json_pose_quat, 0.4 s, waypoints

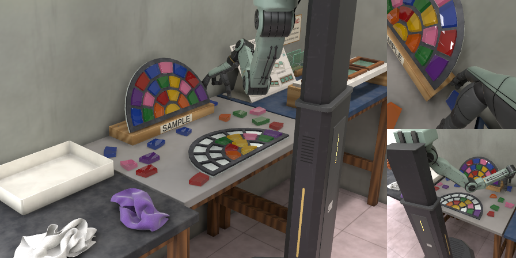R 544 -458 80, -1 0 -100, 99 16 0, 106, tips 19 -7 149, 31 119 150, 8 118 150, -13 48 79. Base. Camera -641 1706 927, 48 -79 -39, -85 -52 1
{"arm": {"position": [0.544, -0.458, 0.080], "rotation": [0.002, -0.648, -0.762, 0.001], "gripper": 0.106, "thumb": [0.019, -0.007, 0.149], "index": [0.031, 0.119, 0.150], "middle": [0.008, 0.118, 0.150], "ring": [-0.013, 0.048, 0.079]}, "base": [0.000, 0.000, 0.000]}

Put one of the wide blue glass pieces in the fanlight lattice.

{"arm": {"position": [0.591, -0.493, 0.058]}}
